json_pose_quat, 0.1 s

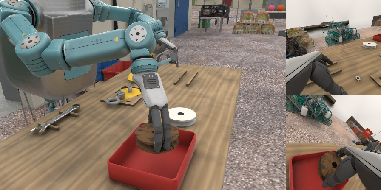R 653 -408 950, -2 3 -100, 54 -84 -4, 91, tips 13 9 127, 23 115 117, 3 114 120. L 484 218 945, -1 -54 -84, -100 1 0, 65, tips 15 8 124, 15 -101 125, 6 -44 74. Base. Camera 823 -887 1243, -36 86 -37, 92 38 -2
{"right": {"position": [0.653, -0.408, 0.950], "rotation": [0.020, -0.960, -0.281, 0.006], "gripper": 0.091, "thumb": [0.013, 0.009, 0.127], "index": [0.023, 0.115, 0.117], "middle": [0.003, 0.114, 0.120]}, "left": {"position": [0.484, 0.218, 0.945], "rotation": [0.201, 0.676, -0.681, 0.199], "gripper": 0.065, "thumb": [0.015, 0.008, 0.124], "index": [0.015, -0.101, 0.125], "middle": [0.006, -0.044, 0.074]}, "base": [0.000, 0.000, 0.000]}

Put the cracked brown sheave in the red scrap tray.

{"right": {"position": [0.653, -0.411, 0.922], "rotation": [0.019, -0.959, -0.281, 0.007], "gripper": 0.076, "thumb": [0.012, 0.025, 0.127], "index": [0.022, 0.106, 0.121], "middle": [0.004, 0.108, 0.122]}}
